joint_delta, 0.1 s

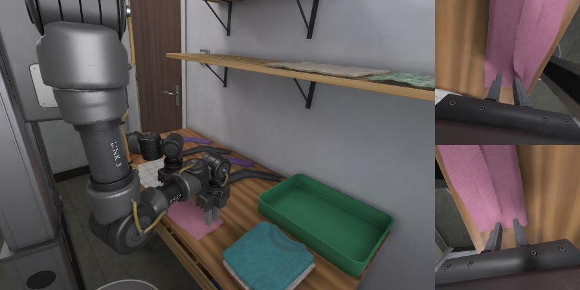R joints -2 3 -27 98 13 -96 -92, 365 -140 31, -2 -1 -100, 96 28 -2, 24. L joints -1 4 -50 100 20 -97 -44, 298 47 33, -1 0 -100, -96 -27 1, 24. Torso joints 935. Base. Camera 57 -663 585, 47 78 -41, 87 -49 5

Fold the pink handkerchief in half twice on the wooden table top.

R499497503486499514498500 L496497506488498514495500 B500500500
